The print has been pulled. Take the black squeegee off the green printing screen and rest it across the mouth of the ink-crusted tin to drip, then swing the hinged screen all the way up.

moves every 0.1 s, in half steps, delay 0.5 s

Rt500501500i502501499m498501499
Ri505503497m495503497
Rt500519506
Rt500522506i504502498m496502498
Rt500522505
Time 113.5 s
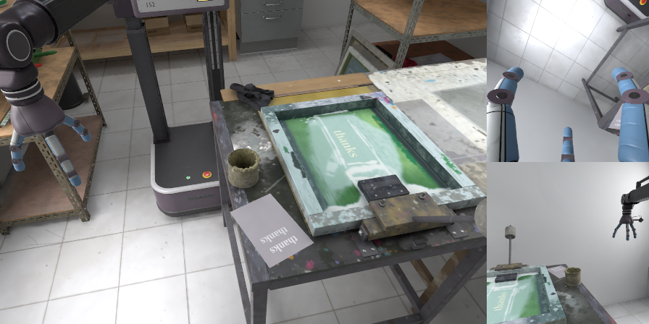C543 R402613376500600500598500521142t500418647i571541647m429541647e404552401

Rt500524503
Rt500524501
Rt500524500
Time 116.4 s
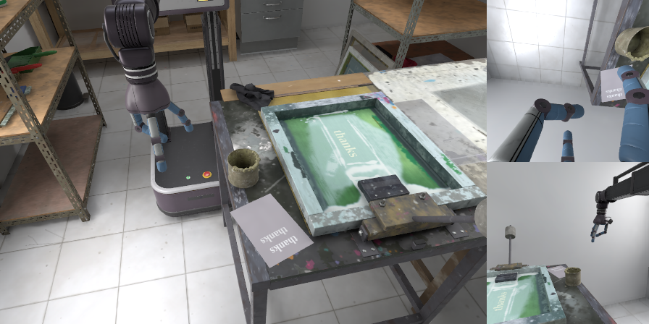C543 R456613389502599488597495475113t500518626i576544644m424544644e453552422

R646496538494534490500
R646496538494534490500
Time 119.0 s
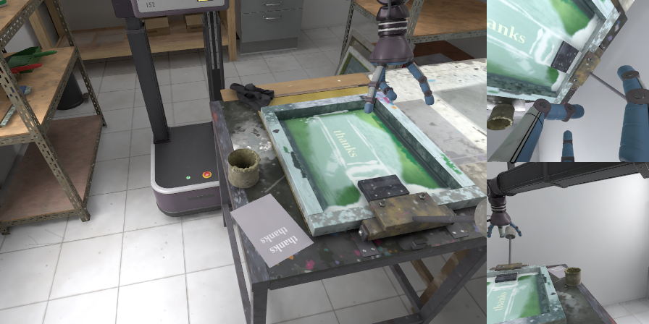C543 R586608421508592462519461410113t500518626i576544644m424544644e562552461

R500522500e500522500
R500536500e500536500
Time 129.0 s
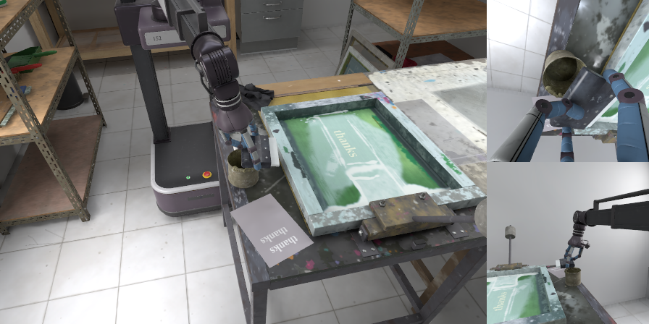C543 R493642416520598502598480507089t500517623i562533650m438534650e471582439

hold
hold
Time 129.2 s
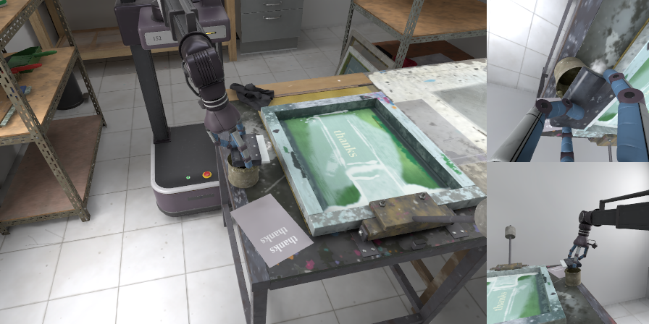C543 R487642417521598504596479516089t500517622i562533650m438534650e467582438

hold
R500510500e500510502
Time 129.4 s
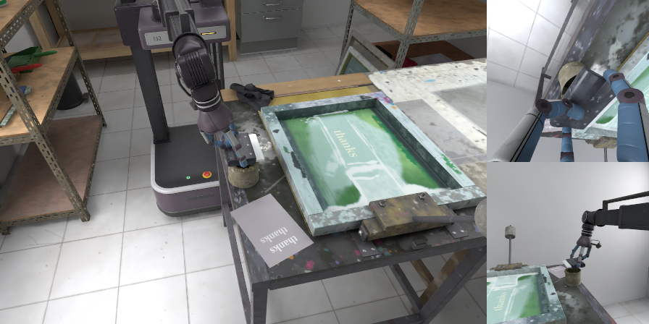C543 R485642417521598504596479520089t500517622i562533650m438534650e465582438

R500524502e500526502
R500540502e500540502
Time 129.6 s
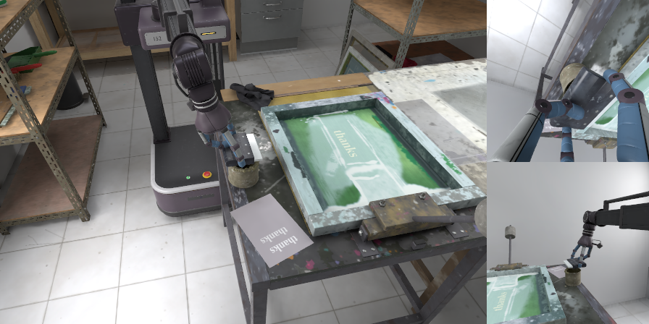C543 R484642417521598505596478520089t500517622i562533650m438534650e465582438

R500544500e498546500
R500536500e500536500
hold
R500508500
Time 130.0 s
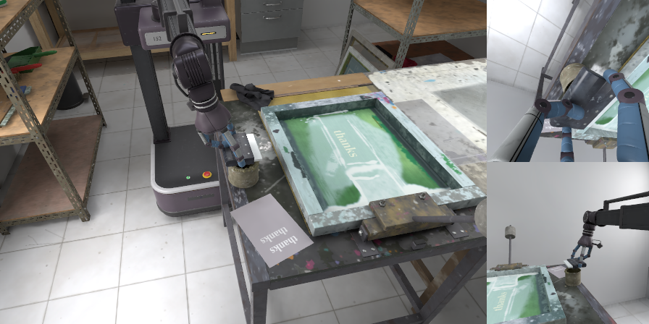C543 R484642417521598505596478520089t500517622i562533650m438534650e465582438

hold
hold
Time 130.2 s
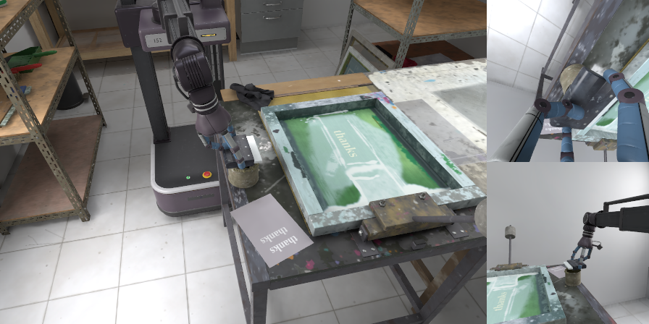C543 R484645417521598505596479520089t500517623i562533650m438534650e465585438

Rt500502496i502501500m498501500
Ri509505497m491505497
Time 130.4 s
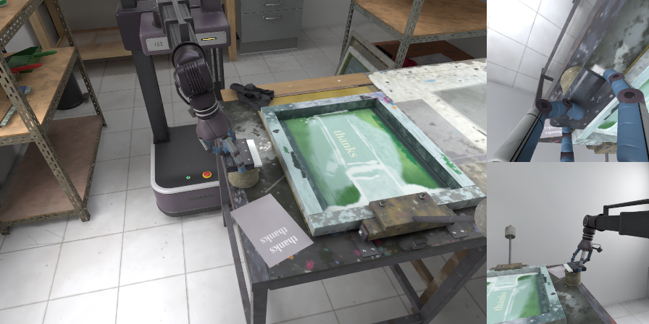C543 R484649417521598505596479520089t500517623i562533650m438534650e465589438

Ri512507495m488507495
Rt500501497i513508494m488508494
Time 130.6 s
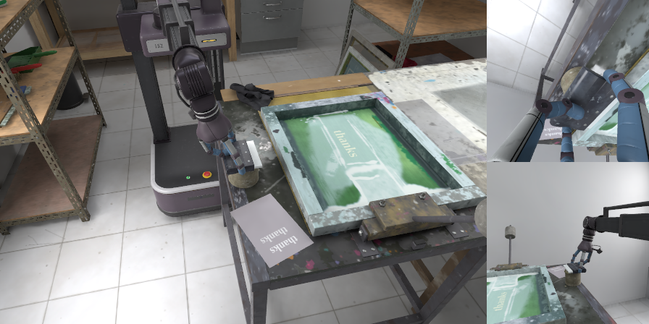C543 R484649417521598504596478520089t500517622i562533650m438534650e465589438

Ri510508495m490507495
Rt500500499i508507495m492506495
Rt500500501m495505497
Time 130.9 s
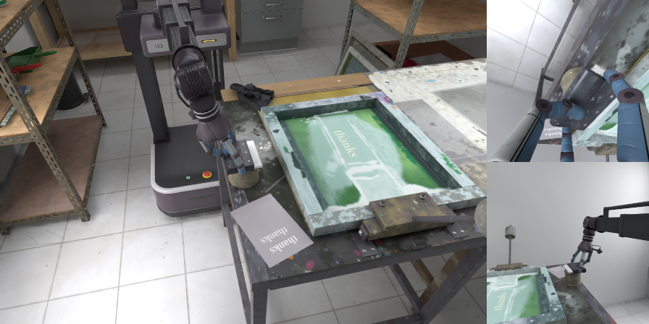C543 R484649417521598504596478520092t500518620i563534650m436534650e464589438

R500500500t500500502m497503498
Rt500499504
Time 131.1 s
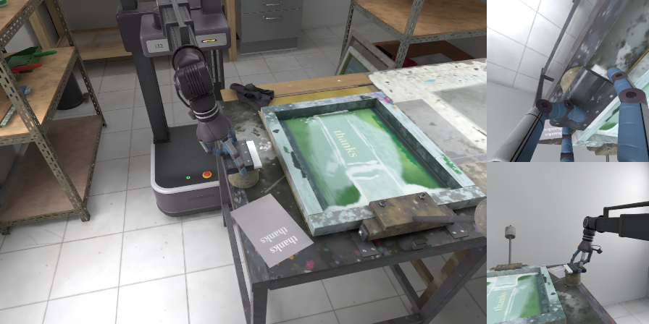C543 R484649417521598505596478520104t500519619i571538647m429539647e464589438

Rt500499505
Rt500499506
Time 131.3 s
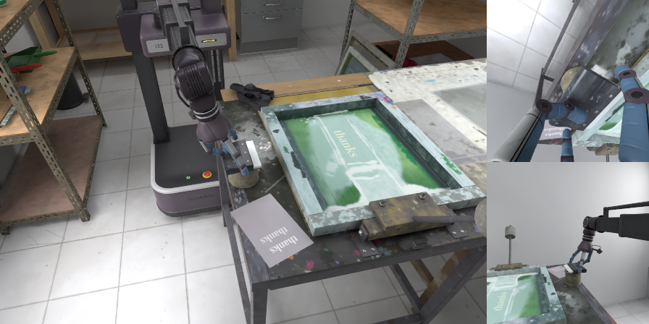C543 R484649417521598505596478520115t500519617i577543644m423543644e465589438

hold
hold
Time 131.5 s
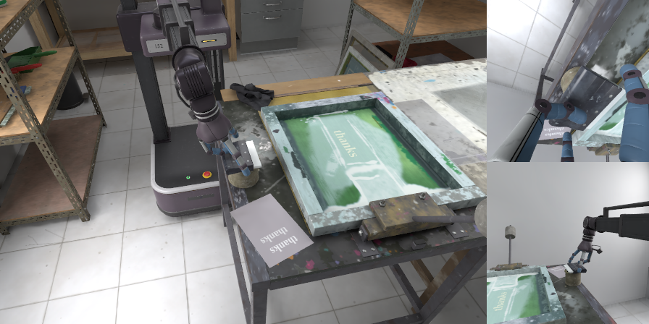C543 R484649417521598505596478520120t500519617i580546642m420546642e465589438

R500496500
R500482500e500482500
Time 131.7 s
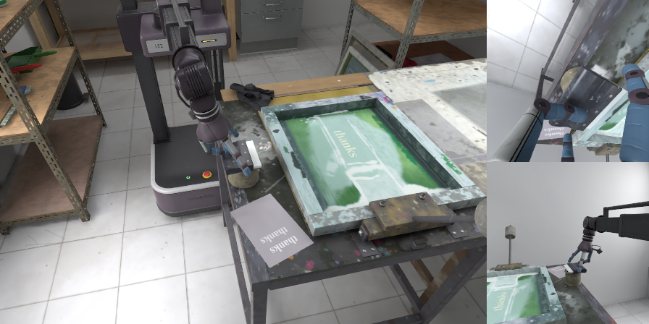C543 R484649417521598505596478520120t500518625i581546641m419547641e465589438

R500464500e500464500
R500446500e498450500
R500436500e498440500
R500438500e500438500
R500452500e500452500
